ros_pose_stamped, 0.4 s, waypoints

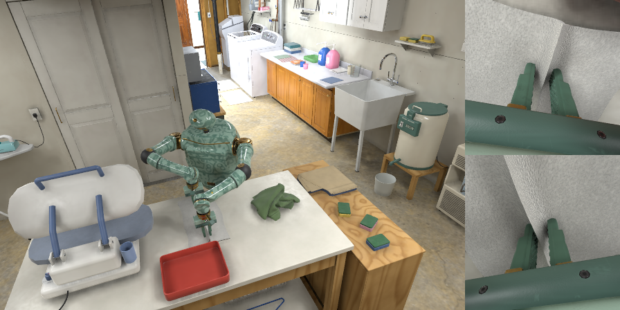R 442 23 16, 0 0 -100, 60 -80 0, 14. L 668 189 16, 5 3 -100, 61 -79 0, 20. Base. Camera 1676 755 1162, -80 -31 -51, -31 95 -8
right_pose: {position: {x: 0.4419, y: 0.0225, z: 0.0160}, orientation: {x: -0.949, y: -0.314, z: 0.001, w: 0.002}}
right_gripper: {position: 0.0145}
left_pose: {position: {x: 0.6678, y: 0.1895, z: 0.0162}, orientation: {x: -0.947, y: -0.321, z: -0.028, w: 0.007}}
left_gripper: {position: 0.0197}
base: {forward: 0.0000, left: 0.0000, turn_left: 0.000}

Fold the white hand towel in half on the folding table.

right_pose: {position: {x: 0.4426, y: 0.0227, z: 0.0155}, orientation: {x: -0.949, y: -0.314, z: 0.000, w: 0.002}}
right_gripper: {position: 0.0137}
left_pose: {position: {x: 0.6685, y: 0.1893, z: 0.0155}, orientation: {x: -0.947, y: -0.321, z: -0.027, w: 0.007}}
left_gripper: {position: 0.0137}
